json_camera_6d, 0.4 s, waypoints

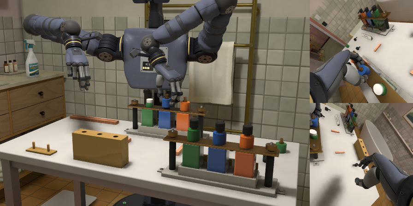R -260 -64 1250, 0 97 23, 39 22 -90, 39, tips 15 20 124, 24 73 125, 6 74 126, -10 41 66, -22 39 60. L 46 -10 1262, -1 97 23, -73 -16 66, 37, tips 15 -19 124, 24 -71 125, 6 -71 125, -10 -40 66, -22 -39 60. Base. Camera 1277, 0 -97 -24
{"right": {"position": [-0.260, -0.064, 1.250], "rotation": [0.921, -0.087, 0.379, 0.388, 0.215, -0.896], "gripper": 0.039, "thumb": [0.015, 0.020, 0.124], "index": [0.024, 0.073, 0.125], "middle": [0.006, 0.074, 0.126], "ring": [-0.010, 0.041, 0.066], "little": [-0.022, 0.039, 0.060]}, "left": {"position": [0.046, -0.010, 1.262], "rotation": [-0.682, 0.163, -0.713, -0.732, -0.164, 0.662], "gripper": 0.037, "thumb": [0.015, -0.019, 0.124], "index": [0.024, -0.071, 0.125], "middle": [0.006, -0.071, 0.125], "ring": [-0.010, -0.040, 0.066], "little": [-0.022, -0.039, 0.060]}, "base": [0.000, 0.000, 0.000]}

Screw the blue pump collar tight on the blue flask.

{"right": {"position": [-0.260, -0.064, 1.250], "rotation": [0.921, -0.087, 0.379, 0.388, 0.215, -0.896], "gripper": 0.039, "thumb": [0.015, 0.020, 0.124], "index": [0.024, 0.073, 0.125], "middle": [0.006, 0.074, 0.126], "ring": [-0.010, 0.040, 0.066], "little": [-0.021, 0.039, 0.059]}, "left": {"position": [0.046, -0.010, 1.262], "rotation": [-0.683, 0.162, -0.712, -0.731, -0.165, 0.663], "gripper": 0.013, "thumb": [0.017, -0.045, 0.118], "index": [0.022, -0.061, 0.123], "middle": [0.005, -0.061, 0.122], "ring": [-0.010, -0.040, 0.063], "little": [-0.020, -0.040, 0.056]}, "base": [0.000, 0.000, 0.000]}
